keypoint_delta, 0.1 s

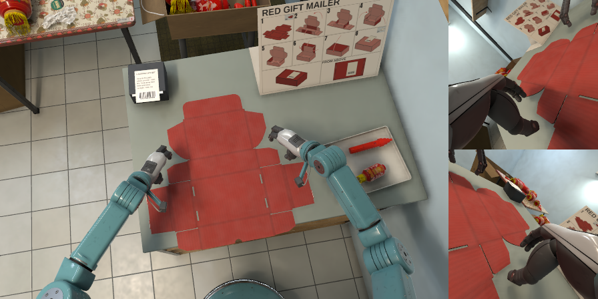R 178 1107 361, -12 98 12, -60 -17 78, 57, tips 15 11 124, 21 83 126, 4 82 125. L -187 1105 292, 8 99 15, -28 17 -95, 58, tips 15 -11 124, 21 -83 126, 4 -83 125. Base. Camera 1952, 0 95 30, 100 0 0

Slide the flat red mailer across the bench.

R499515499503501497497499504t500500500i500500500m500499500 L501515499499501498501499506t500500500i500500500m500500500 B500500500
